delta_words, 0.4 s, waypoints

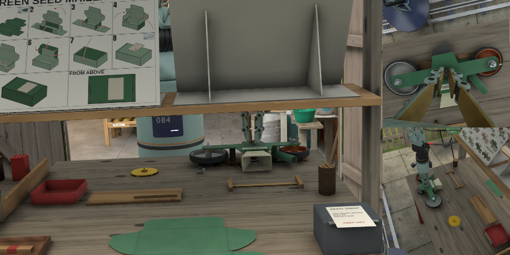R 183 423 1826, 0 100 -1, 94 0 -35, 15. Camera 1363, -1 21 98, 100 5 0

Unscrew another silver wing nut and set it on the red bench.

R left 1 near 1 tipaway 1 ccw 38 close 14
